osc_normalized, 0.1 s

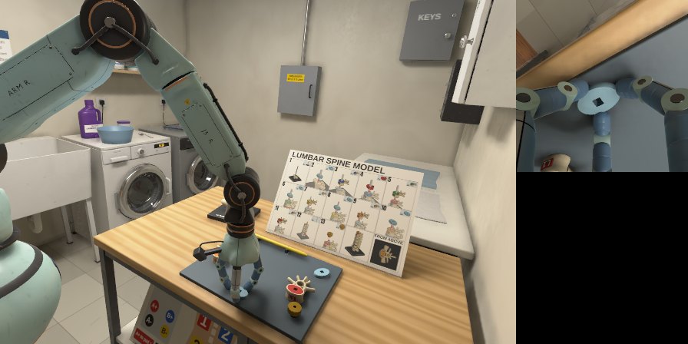R 245 -452 864, 0 0 -100, 94 33 0, 31, tips 0 -23 146, 20 12 146, -20 12 146. Base. Camera -236 -671 1314, 89 35 -30, 38 -92 6

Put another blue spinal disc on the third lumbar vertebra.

[0.000, 0.000, 0.000, 0.000, 0.000, 0.000, 0.77, 0.000, 0.000, 0.000, 0.000, 0.000, 0.000, 0.000, 0.000, 0.000, 0.000, 0.000, 0.000]
